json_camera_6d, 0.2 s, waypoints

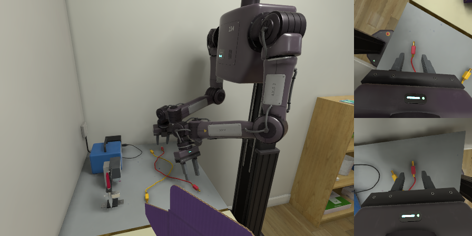R -87 144 1113, -8 82 56, 97 -6 23, 46. L 68 252 826, 24 97 -1, -80 19 -57, 46. Base. Camera 1371, 2 -94 -34
{"right": {"position": [-0.087, 0.144, 1.113], "rotation": [-0.218, -0.565, 0.796, 0.972, -0.056, 0.227], "gripper": 0.046}, "left": {"position": [0.068, 0.252, 0.826], "rotation": [0.556, -0.148, -0.818, -0.796, 0.190, -0.575], "gripper": 0.046}, "base": [0.000, 0.000, 0.000]}

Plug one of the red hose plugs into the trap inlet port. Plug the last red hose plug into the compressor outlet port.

{"right": {"position": [-0.087, 0.147, 1.113], "rotation": [-0.218, -0.578, 0.786, 0.972, -0.060, 0.226], "gripper": 0.046}, "left": {"position": [0.068, 0.256, 0.826], "rotation": [0.555, -0.147, -0.819, -0.797, 0.189, -0.574], "gripper": 0.046}, "base": [0.000, 0.000, 0.000]}
